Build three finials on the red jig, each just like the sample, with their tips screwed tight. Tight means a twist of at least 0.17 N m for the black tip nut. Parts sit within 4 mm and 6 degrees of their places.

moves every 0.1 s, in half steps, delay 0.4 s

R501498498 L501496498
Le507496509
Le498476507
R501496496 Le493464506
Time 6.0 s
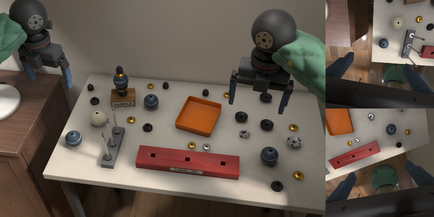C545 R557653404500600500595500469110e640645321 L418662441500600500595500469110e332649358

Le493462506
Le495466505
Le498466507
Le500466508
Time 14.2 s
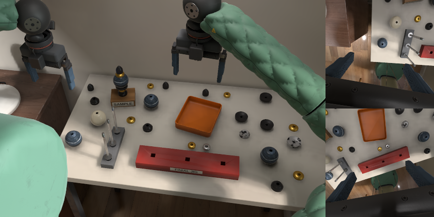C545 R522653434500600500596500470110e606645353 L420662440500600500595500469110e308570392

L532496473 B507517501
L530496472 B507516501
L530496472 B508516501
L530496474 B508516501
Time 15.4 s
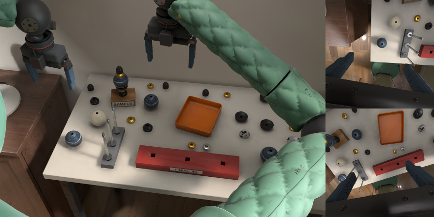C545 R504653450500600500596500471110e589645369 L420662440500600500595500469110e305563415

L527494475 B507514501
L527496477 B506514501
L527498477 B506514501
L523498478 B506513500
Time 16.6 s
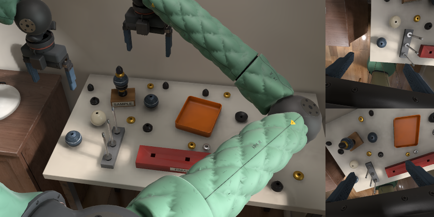C545 R489653463500600500596500472110e573645383 L421662440500600500595500469110e305557434

L516498483 B504509500
L516496484 B504509500
L517496485 B504508500
L515496486 B504508501
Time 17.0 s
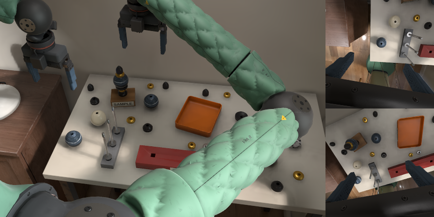C545 R485653466500600500596500472110e569645387 L421662439500600500595500468110e306555439

L513498486e523500511 B503507501
L511498487e523498509 B503506500
L511498487 B503506500
L512496489 B503506500
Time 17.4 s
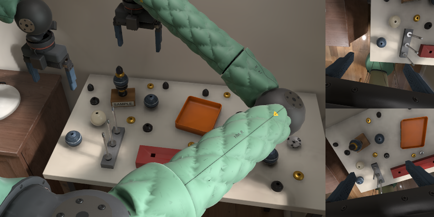C545 R481653469500600500596500472110e566645390 L421662439500600500595500469110e307555443

L508498492 B502505500
L506498492 B502504500
L506498492 B501503500
L506496492 B501503500
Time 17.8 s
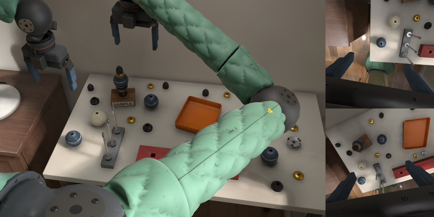C545 R479653471500600500596500472110e564645392 L421662439500600500595500469110e308553445

hold
L503496495 B501502500
hold
L501498498
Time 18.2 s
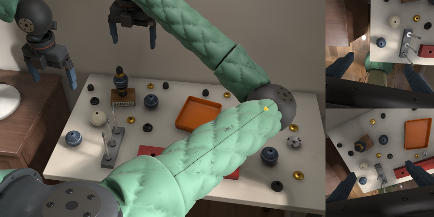C545 R477653473500600500596500472110e562645393 L421662440500600500595500469110e308553447

hold
L501498496
hold
hold
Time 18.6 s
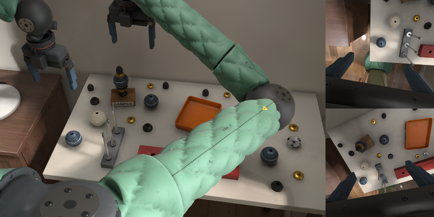C545 R476653473500600500596500472110e562645394 L421662440500600500595500469110e308552448

hold
Re500494502 L497506513492504502460
Re502488501 L495514530483508506460
L493520547476512510460
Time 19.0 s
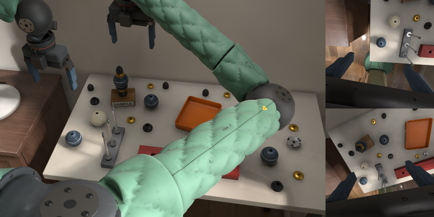C545 R476653473500600500596500472110e562645394 L422662439500600500595500469110e308552448

R497502497500500500460e499496502 L494524557470516512460
R489518480500500500460e513482493 L492526560470516512478
R478536462500500500460e527462483 L492526560470516514500
R470554446500502500460e530452480 L492524558471516516500
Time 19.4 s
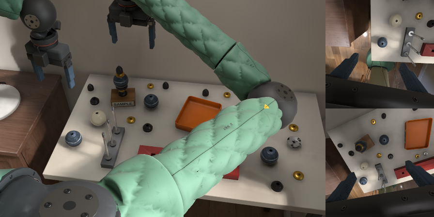C545 R477653473500600500596500472110e562643393 L421664444497600492594500465081e308556449

R465568434500502502460e524474480 L491522556471516515500
R462576429500502502470e512514483 L492518549477514514500
R458576430e501542487 L495512536484512512500
R458578430500502500500 L497506519491506506500
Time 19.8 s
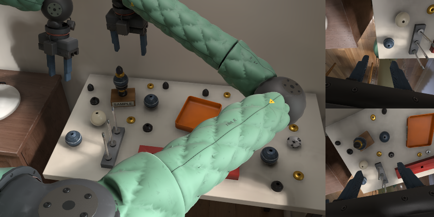C545 R474657470500600500596499472076e566638391 L419670455487595473590500455048e311566455

R460576432 L500502506497502503500
R465562443
R472546455
R485524475
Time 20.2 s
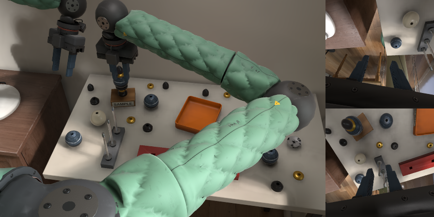C545 R465675454500600500596500470028e569638387 L418674467473587458584500446048e319573460

hold
hold
hold
R500496498500502500500
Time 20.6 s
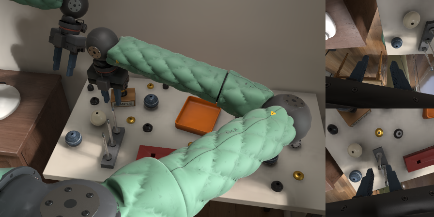C545 R459687444500600500595500470028e569646385 L418674467473587458584500446048e321574461

hold
L497494497
L497494495
hold
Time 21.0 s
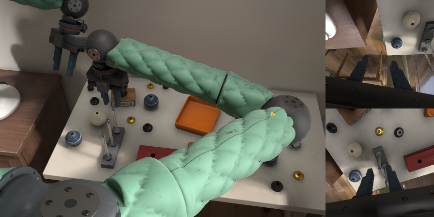C545 R459688444500600500595500470028e569647385 L418674467473587458584500446048e321574461

hold
R500498498
hold
R500510498
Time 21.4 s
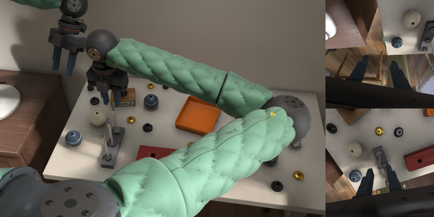C545 R459688444500600500595500469028e569647385 L418674467473587458584500446048e320574461

R498532499
R498550499500498502500
R498554499
R500542498500500500500
R500526498
R500510498
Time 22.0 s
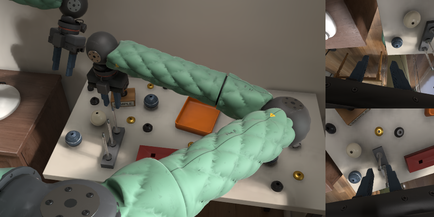C545 R459691444500600500595500469028e569648385 L418674467473587458584500446048e320574461

hold
hold
R500498498500500500472
hold
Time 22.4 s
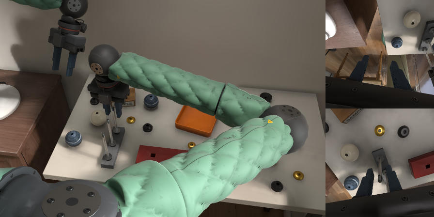C545 R459700444500600500595500470028e568653383 L418674467473587458584500446048e320574461

hold
hold
hold
hold
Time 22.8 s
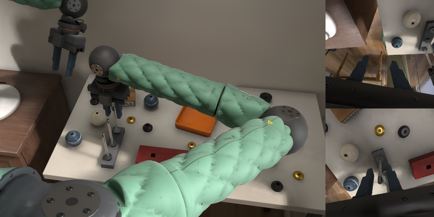C545 R459701444500600500595500470023e568653383 L418674467473587458584500446048e320574461

hold
hold
R499494496
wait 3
R500472498
R501444496
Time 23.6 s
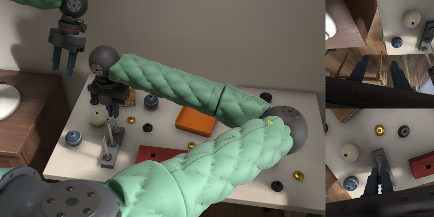C545 R459701444500600500595500470008e568653383 L418674467473587458584500446048e320574461

R514422490
R533420482
R558442469
R581472459
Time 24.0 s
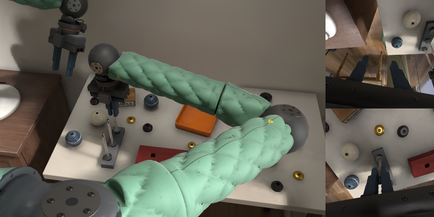C545 R459697444500600500595500470008e568652383 L418674467473587458584500446048e320574461

R593494452
R593502452
R593504452
R591504453
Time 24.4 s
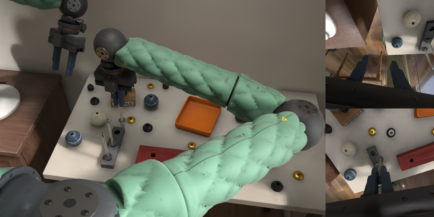C545 R467684439500600500595500470008e574645379 L417674467473587458584500446048e320574461

R592504455
R588504455
R592504455
R588502455
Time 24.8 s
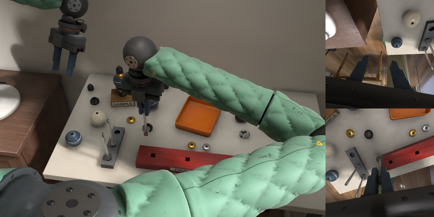C545 R487685429499600500595501470008e587642358 L418674467473587458584500446048e320574461

R575502461e523474418
R560502467
R533504482
R511504495
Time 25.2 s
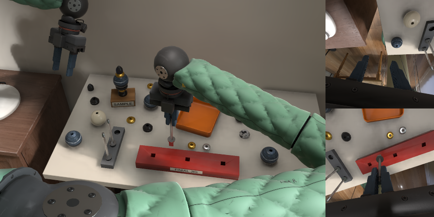C545 R507686420499600500595501470008e597638335 L418674466473587458584500446048e320574461

R500504502
R499504502
hold
hold
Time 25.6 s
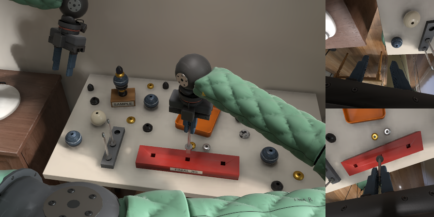C545 R518688415499600500595501470008e600633320 L418674466473587458584500446048e320574461

R497498497
hold
hold
hold
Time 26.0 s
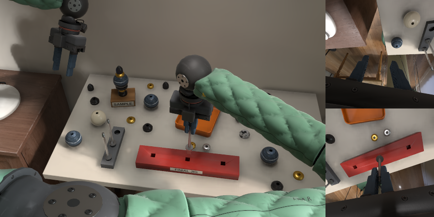C545 R518689415500600500595500470008e600633320 L418674467473586458584500446048e320574461

hold
hold
R496496499
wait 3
R497496495
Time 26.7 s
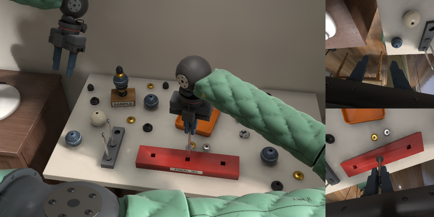C545 R518689415500600500595500470008e600634320 L418674467473587458584500446048e320574461

R494500491
R493504487
R495508487500498500500
R496508491
R497508495
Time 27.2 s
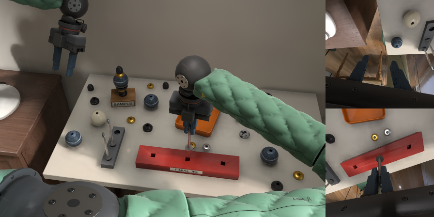C545 R518689415500600500595500470008e600634320 L418674467473587458584500446048e320574461

R497508497
R497506497
R498506499
R498506499
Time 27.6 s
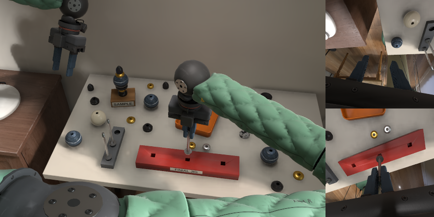C545 R517691413499600500596501470008e600634318 L418674466473587458584500446048e320574461

R498508499
R498506499
hold
R498498499
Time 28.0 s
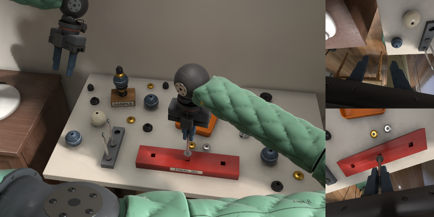C545 R517694413499600500596501470008e600635318 L418674467473587458584500446048e320574461

hold
hold
R498510499
R498522499
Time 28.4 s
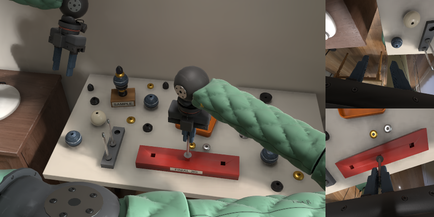C545 R517695413500600500596500470008e600636318 L418674467473587458584500446048e320574461

R498520499
R498510499
hold
hold
hold
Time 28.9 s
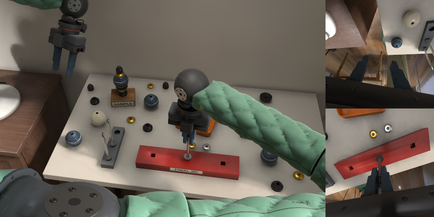C545 R517697413499600500596500470008e600637318 L418674467473587458584500446048e320574461

R498498499501500498521
hold
R498496499500500500500
R498496499
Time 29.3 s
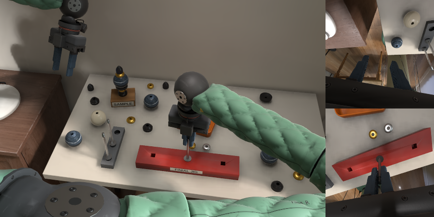C545 R517700413499600500596500470008e600637318 L418674467473587458584500446048e320574461

hold
hold
R498484499
R498460499
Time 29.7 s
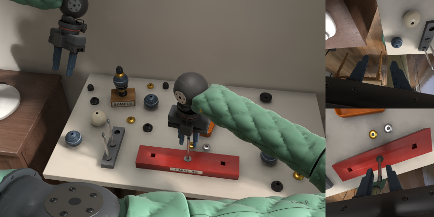C545 R517700413500600500596500470029e600637318 L418674467473587458584500446048e320574461

R496432499
R494408500
R484400502
R467400508e496478549
R444426516e486488578
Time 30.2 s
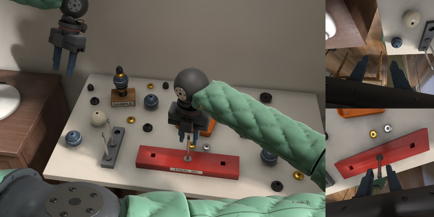C545 R517697413500600500596500470029e600636318 L418674467473587458584500446048e320574461

R419456522
R405488526
R403510526
R403524524
